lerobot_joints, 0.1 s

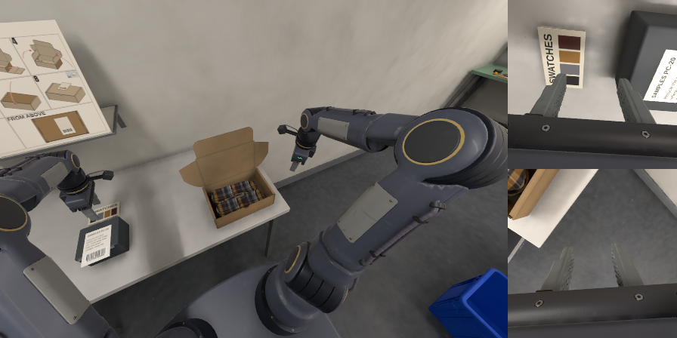R joints 56 7 37 104 -23 56 -56, 405 -396 162, 18 1 -98, 69 -71 12, 43. L joints -5 44 -19 68 -18 66 -92, 581 336 98, 0 17 -98, -100 0 0, 60. Torso joints 413. Base. Camera 44 -35 665, 60 -30 -74, -45 -90 0
{"right_j1.pos": 55.9, "right_j2.pos": 6.7, "right_j3.pos": 37.0, "right_j4.pos": 103.5, "right_j5.pos": -22.5, "right_j6.pos": 56.2, "right_j7.pos": -56.1, "right_grip.pos": 39, "left_j1.pos": -4.8, "left_j2.pos": 43.7, "left_j3.pos": -19.1, "left_j4.pos": 67.8, "left_j5.pos": -18.2, "left_j6.pos": 66.3, "left_j7.pos": -92.0, "left_grip.pos": 54, "t1.pos": 413.0, "forward.pos": 0.0, "left.pos": 0.0, "turn_left.pos": 0.0}

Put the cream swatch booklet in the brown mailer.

{"right_j1.pos": 55.9, "right_j2.pos": 6.6, "right_j3.pos": 37.0, "right_j4.pos": 103.6, "right_j5.pos": -22.5, "right_j6.pos": 56.2, "right_j7.pos": -56.1, "right_grip.pos": 39, "left_j1.pos": -3.3, "left_j2.pos": 44.3, "left_j3.pos": -18.2, "left_j4.pos": 66.5, "left_j5.pos": -17.1, "left_j6.pos": 66.5, "left_j7.pos": -93.2, "left_grip.pos": 54, "t1.pos": 412.9, "forward.pos": 0.1, "left.pos": 0.0, "turn_left.pos": 0.0}
